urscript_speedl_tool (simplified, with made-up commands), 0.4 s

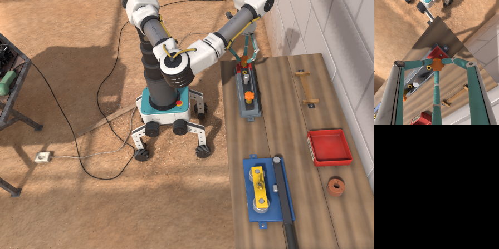R 135 913 1007, 1 100 1, 97 -1 23, 28, tips 0 -18 198, 17 11 198, -19 12 199. Base. Camera 1865, -9 80 60, 99 11 0

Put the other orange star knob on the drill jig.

speedl(in_tool([0.000, 0.002, 0.011, 0.00, 0.00, 0.00]), a=5)
rq_move(206)
set_thumb([0.000, 0.000, 0.000])
set_index([0.000, 0.000, 0.000])
set_middle([0.000, 0.000, 0.000])
set_base([0.000, 0.000, 0.000])
